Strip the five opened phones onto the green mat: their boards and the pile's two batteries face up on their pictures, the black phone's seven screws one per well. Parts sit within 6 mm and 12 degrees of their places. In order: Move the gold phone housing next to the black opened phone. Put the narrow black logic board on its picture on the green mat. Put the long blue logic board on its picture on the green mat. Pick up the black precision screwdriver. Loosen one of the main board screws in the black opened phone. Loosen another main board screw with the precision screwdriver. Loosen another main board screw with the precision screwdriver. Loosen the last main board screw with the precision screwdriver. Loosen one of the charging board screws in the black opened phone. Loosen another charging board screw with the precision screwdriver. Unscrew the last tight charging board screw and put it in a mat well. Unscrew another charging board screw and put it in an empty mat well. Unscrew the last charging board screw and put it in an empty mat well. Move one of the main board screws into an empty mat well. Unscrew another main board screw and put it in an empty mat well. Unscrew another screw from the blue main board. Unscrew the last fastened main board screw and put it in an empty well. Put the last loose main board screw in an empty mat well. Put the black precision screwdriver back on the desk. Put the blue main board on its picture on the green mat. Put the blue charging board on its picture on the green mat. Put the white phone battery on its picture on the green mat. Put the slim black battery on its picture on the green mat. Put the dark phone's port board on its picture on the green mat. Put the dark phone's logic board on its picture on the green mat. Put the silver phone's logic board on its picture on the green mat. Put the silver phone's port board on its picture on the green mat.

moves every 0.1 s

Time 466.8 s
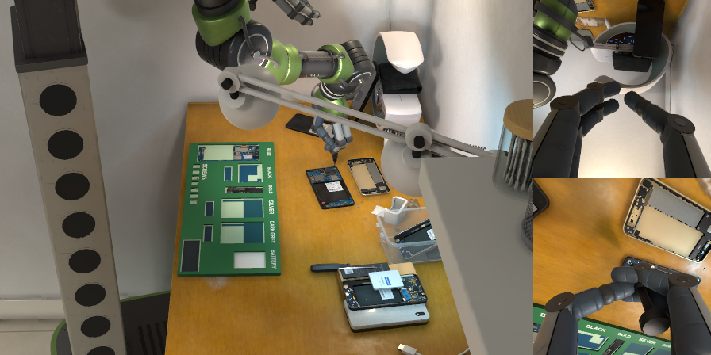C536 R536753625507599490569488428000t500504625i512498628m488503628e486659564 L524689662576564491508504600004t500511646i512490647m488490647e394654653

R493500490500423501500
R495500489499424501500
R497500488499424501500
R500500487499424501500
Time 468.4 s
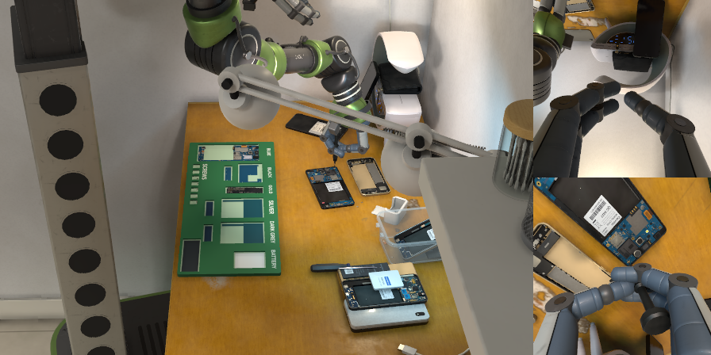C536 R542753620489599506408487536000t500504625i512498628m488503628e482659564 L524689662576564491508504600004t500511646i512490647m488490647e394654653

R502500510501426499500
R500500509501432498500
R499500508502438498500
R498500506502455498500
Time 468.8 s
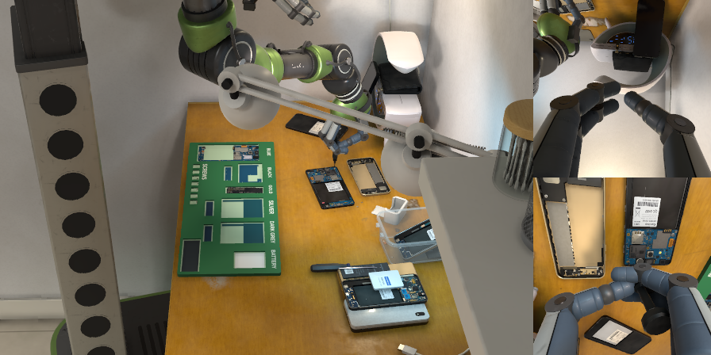C536 R542753623488599497409487460000t500504625i512498628m488503628e479661561 L524689662576564491508504600004t500511646i512490647m488490647e394654653

hold
R498499500
R498497499501498500500
R499496499
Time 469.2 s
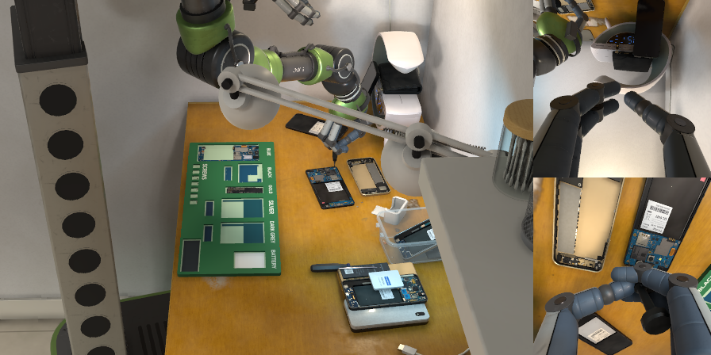C536 R542753624489599496416489447000t500504625i512498628m488503628e478661559 L524689662576564491508504600004t500511646i512490647m488490647e394654653

R500494500
hold
hold
hold
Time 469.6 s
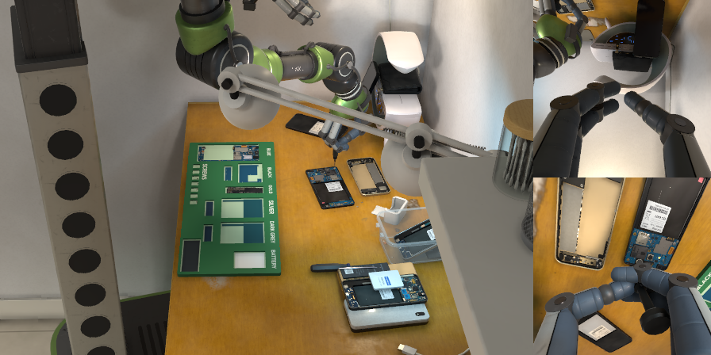C536 R542752624489599496416489447000t500504625i512498628m488503628e478661559 L524689662576564491508504600004t500511646i512490647m488490647e394654653

hold
R500499497500519500500
R501499494500538500500
R501499492500556500500
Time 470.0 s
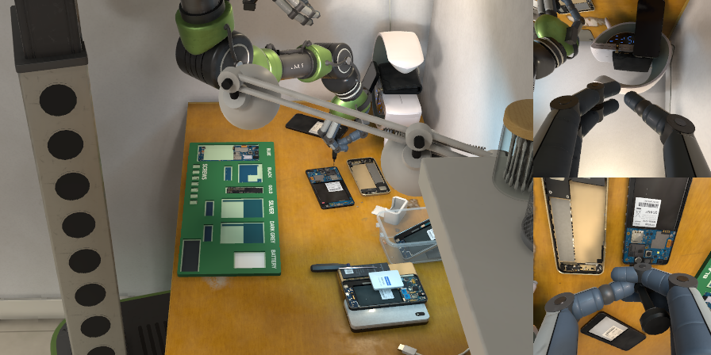C536 R542752623488599499405488470000t500504625i512498628m488503628e478661559 L524689662576564491508504600004t500511646i512490647m488490647e394654653

R501499491500566499500
R499499491500572499500
R498499491499575499500
R496499492499576499500
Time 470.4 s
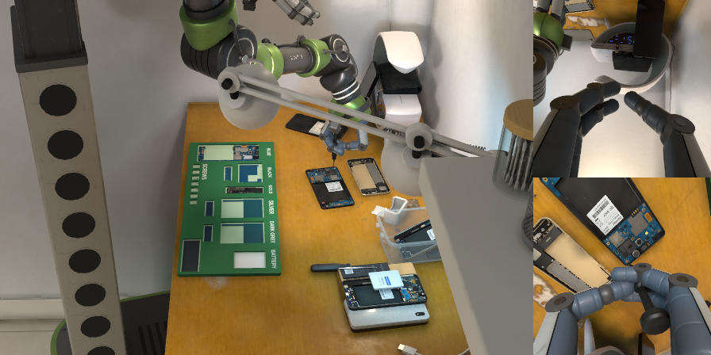C536 R542752620491599508414488550000t500504625i512498628m488503628e480660563 L524689662576564491508504600004t500511646i512490647m488490647e394654653

R494498493499577499500
R492499494500577500500
R490499496500576500500
R490499498500576501500
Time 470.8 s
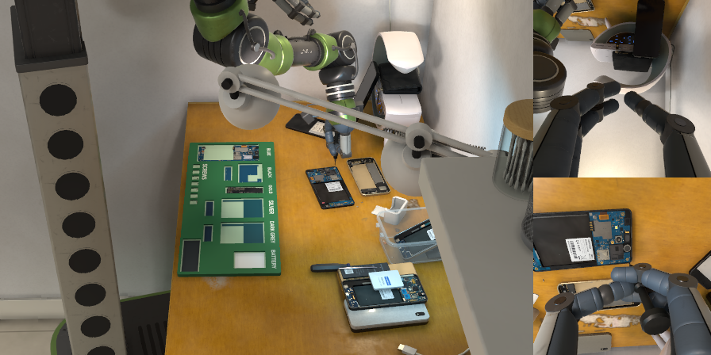C536 R539752618502599512485488598000t500504625i512498628m488503628e485658569 L525689662576564491508504600004t500511646i512490647m488490647e394654653

R489499500500576501500
R489499502500576501500
R491499504500576501500
R492500505500576501500
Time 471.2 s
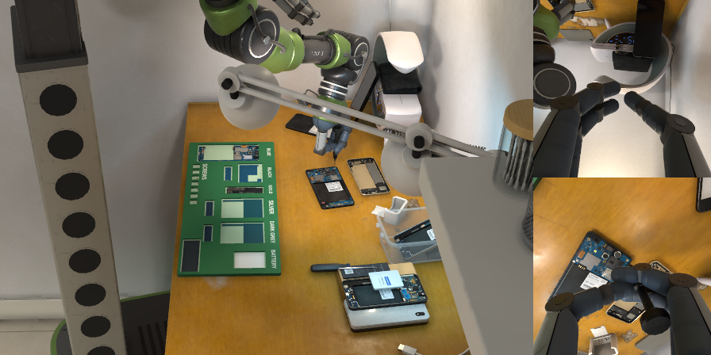C536 R536752619510599507567488573000t500504625i512498628m488503628e489656572 L524689662576564491508504600004t500511646i512490647m488490647e394654653

R494500506500576501500
R496499508500576501500
R498499509500576501500
R500499509500577500500
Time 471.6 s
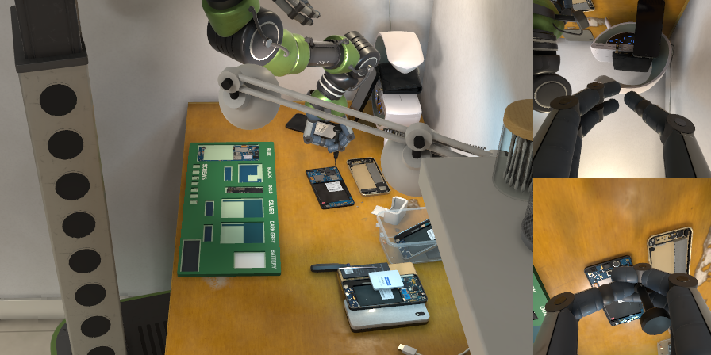C536 R536752622511599496599488493000t500504625i512498628m488503628e491656570 L524689662576564491508504600004t500511646i512490647m488490647e394654653

R501499508501577500500
R503499507501576500500
R505499506501576500500
R507500504501576500500
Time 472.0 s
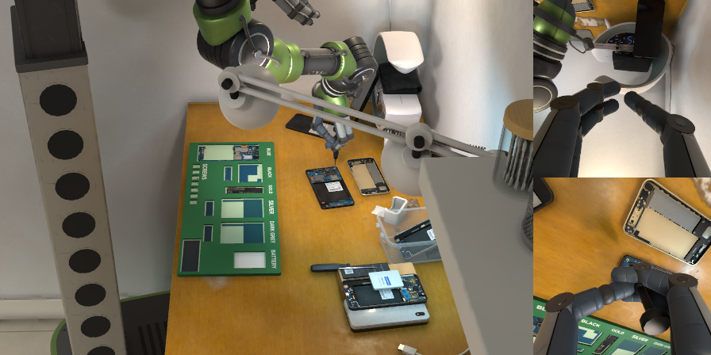C536 R537752625504599489557488418000t500504625i512498628m488503628e487658565 L524689662576564491508504600004t500511646i512490647m488490647e394654653

R508500502501576500500
R508499501501574499500
R508499500500569499500
R507499499500562499500
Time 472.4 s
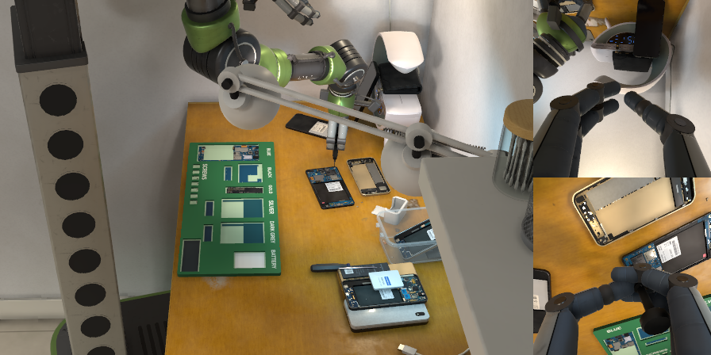C536 R540752625494599489476488404000t500504625i512498628m488503628e481660560 L524689662576564491508504600004t500511646i512490647m488490647e394654653

R505500499501544499500
hold
R499502499
R499502499500502499500
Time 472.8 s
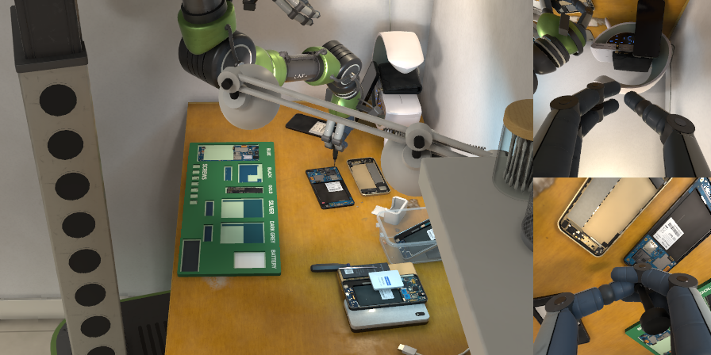C536 R541752625492599492449489415000t500504625i512498628m488503628e479661559 L524689662576564491508504600004t500511646i512490647m488490647e394654653

hold
hold
hold
hold
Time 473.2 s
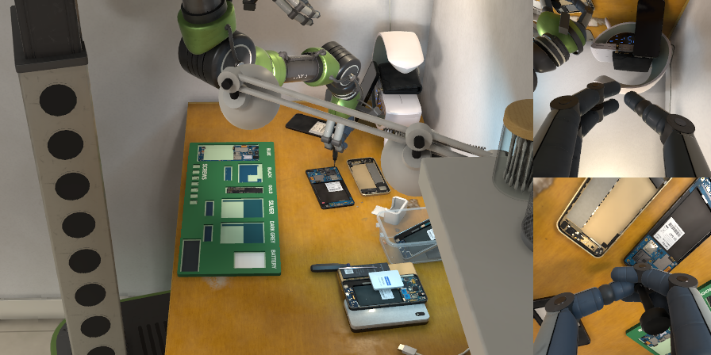C536 R541753625492599492448489415000t500504625i512498628m488503628e479661559 L525689662576564491508504600004t500511646i512490647m488490647e394654653

hold
hold
hold
hold
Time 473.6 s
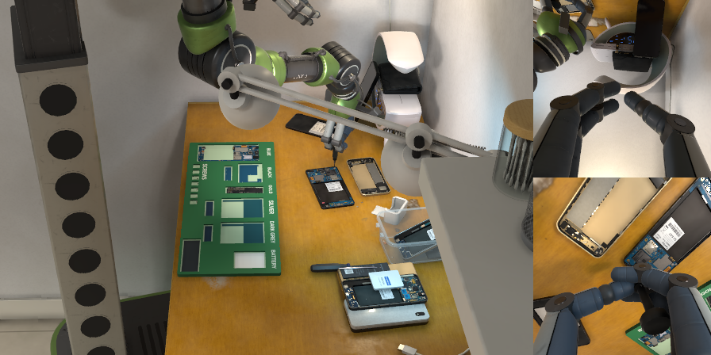C536 R541753625492599492448489415000t500504625i512498628m488503628e479661559 L524689662576564491508504600004t500511646i512490647m488490647e394654653

hold
hold
R500501499
R500502499
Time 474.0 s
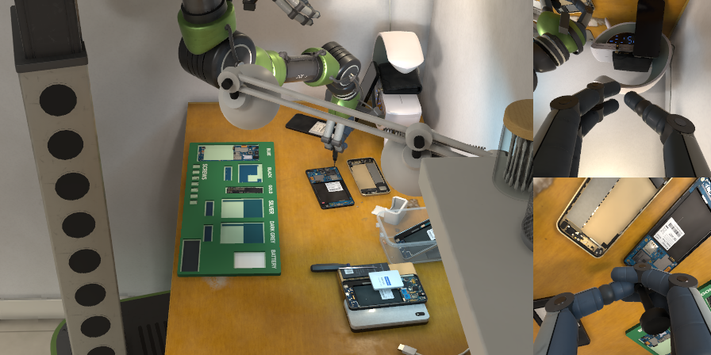C536 R541753625492599492448489415000t500504625i512498628m488503628e479661559 L524689662576564491508504600004t500511646i512490647m488490647e394654653

R499502499
R499501499
hold
hold
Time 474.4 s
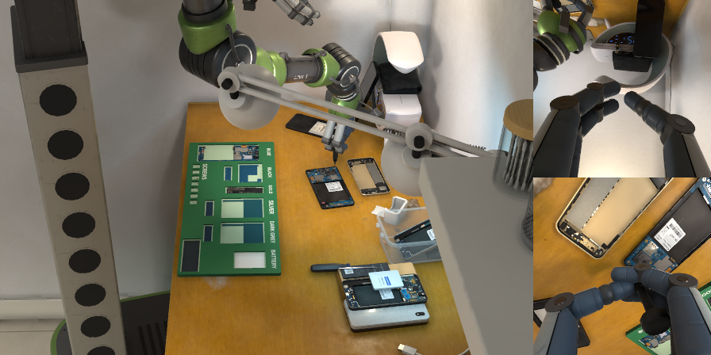C536 R541753625492599492448489415000t500504625i512498628m488503628e479661559 L524689662576564491508504600004t500511646i512490647m488490647e394654653

hold
R497500501500481500500
R494500503500462500500
R492500503500444500500
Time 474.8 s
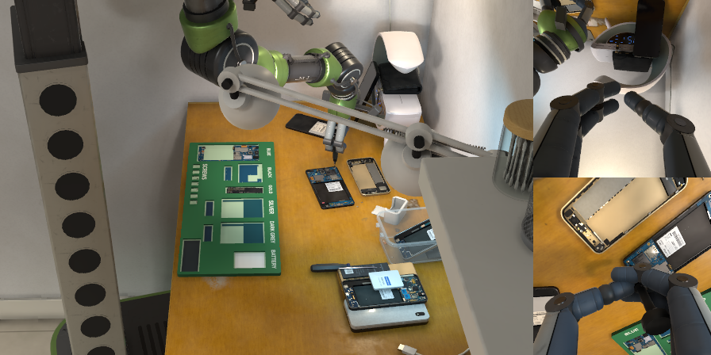C536 R540753625494599489471488405000t500504625i512498628m488503628e480661560 L524689662576564491508504600004t500511646i512490647m488490647e394654653

R490500502500434500500
R490500500500428500500
R490500498501425501500
R490500495501424501500
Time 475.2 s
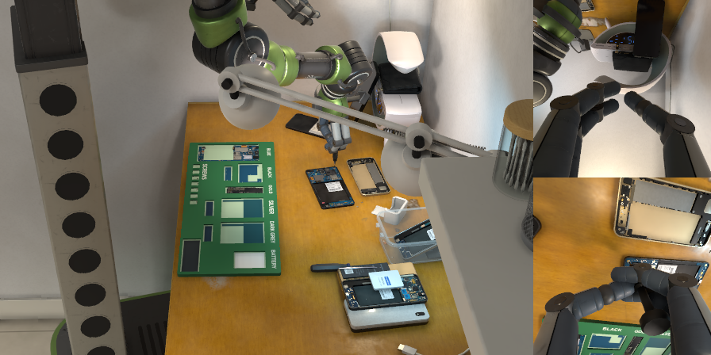C536 R537753625504599488551488415000t500504625i512498628m488503628e485659563 L524689662576564491508504600004t500511646i512490647m488490647e394654653

R491500492500423501500
R493500490500423501500
R495500489500424501500
R498500489499424501500
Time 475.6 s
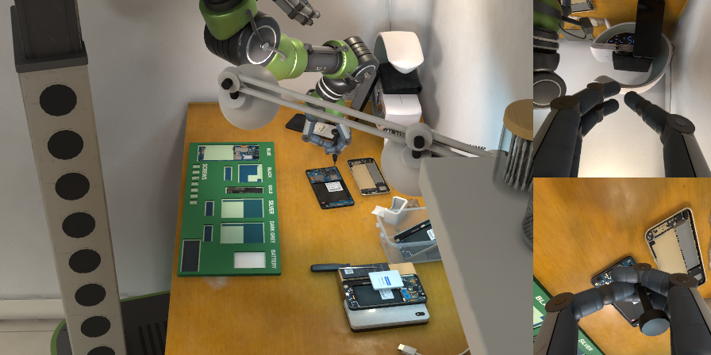C536 R535753622511599497598488487000t500504625i512498628m488503628e490657568 L524689662576564491508504600004t500511646i512490647m488490647e394654653

R500500488499424501500
R502500488499424500500
R504500489499424500500
R507500491499424500500
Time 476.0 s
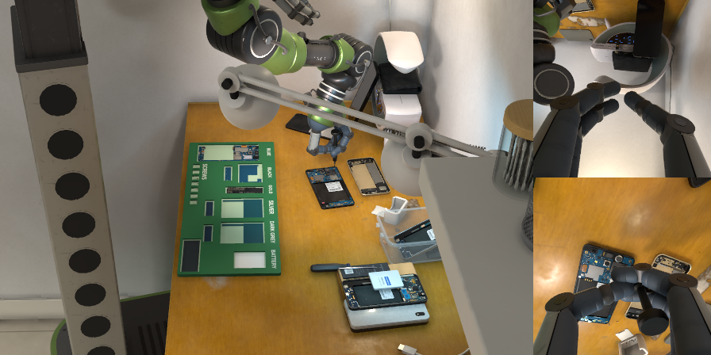C536 R536753619510599507572488568000t500504625i512498628m488503628e490656571 L524689662576564491508504600004t500511646i512490647m488490647e394654653

R509500493499424500500
R511500495499423500500
R511500497499423499500
R511500500500423499500
